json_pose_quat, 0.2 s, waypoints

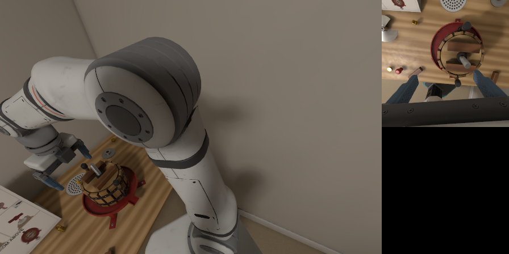R 395 337 338, 1 0 -100, 75 -66 0, 105. Base. Camera -3 112 765, 65 -34 -68, -46 -89 0
{"arm": {"position": [0.395, 0.337, 0.338], "rotation": [0.000, -0.911, -0.413, -0.003], "gripper": 0.105}, "base": [0.000, 0.000, 0.000]}

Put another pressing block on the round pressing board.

{"arm": {"position": [0.339, 0.345, 0.315], "rotation": [-0.001, -0.878, -0.478, -0.001], "gripper": 0.108}}
